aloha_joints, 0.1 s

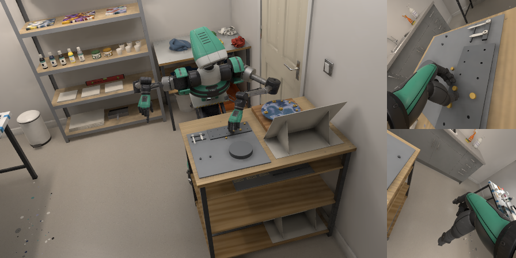R joints 118 106 -71 121 83 -90 32, 400 -475 177, -1 0 -100, 94 -35 0, 70, tips 15 -12 123, 16 102 125, 6 44 74, -10 40 66, -22 39 60. L joints 89 39 -68 107 70 -70 20, 543 27 34, -1 0 -100, -70 71 1, 25, tips 16 -27 125, 24 -67 126, 6 -67 125, -10 -40 66, -21 -39 59. Torso joints 157. Base. Camera 2097 -416 1246, -80 10 -59, 21 97 -12
[1.549, 0.687, -1.195, 1.865, 1.223, -1.219, 0.343, 0.26, 0.016, -0.027, 0.125, 0.024, -0.067, 0.126, 0.006, -0.067, 0.125, -0.010, -0.040, 0.066, -0.021, -0.039, 0.059, 2.061, 1.856, -1.231, 2.105, 1.447, -1.568, 0.554, 0.73, 0.015, -0.012, 0.123, 0.016, 0.102, 0.125, 0.006, 0.044, 0.074, -0.010, 0.040, 0.066, -0.022, 0.039, 0.060, 0.157, 0.000, 0.000, 0.000]

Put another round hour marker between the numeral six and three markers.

[1.541, 0.688, -1.199, 1.865, 1.216, -1.212, 0.343, 0.26, 0.015, -0.027, 0.125, 0.024, -0.066, 0.126, 0.006, -0.067, 0.125, -0.010, -0.040, 0.066, -0.021, -0.039, 0.059, 2.061, 1.856, -1.231, 2.105, 1.447, -1.568, 0.554, 0.73, 0.016, -0.012, 0.123, 0.015, 0.105, 0.124, 0.006, 0.044, 0.074, -0.010, 0.040, 0.066, -0.021, 0.039, 0.060, 0.157, 0.000, 0.000, 0.000]
